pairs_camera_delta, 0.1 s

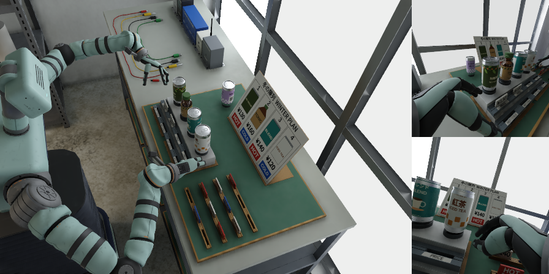R -43 94 1215, 20 3 98, 94 -28 -19, 7, tips 14 41 102, 18 61 106, 3 60 105. L -212 -228 1429, 4 99 11, -99 5 -10, 74, tips 13 5 105, 18 -80 107, 4 -84 106. Base. Camera 1089, 4 -63 -78

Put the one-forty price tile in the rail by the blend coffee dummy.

R: position x=+36 y=+33 z=-16 rotation rx=+0.1 ry=-0.4 rz=+1.0 grip=+1 thumb thumb_x=+0 thumb_y=+0 thumb_z=+0 index index_x=+0 index_y=+0 index_z=+0 middle middle_x=+0 middle_y=+1 middle_z=+0 | L: position x=+0 y=+0 z=+0 rotation rx=+0.0 ry=+0.0 rz=+0.0 grip=+1 thumb thumb_x=+0 thumb_y=+0 thumb_z=+0 index index_x=+0 index_y=-4 index_z=-1 middle middle_x=+0 middle_y=+0 middle_z=+0 | base forward=+0 left=+0 turn_left=+0.0
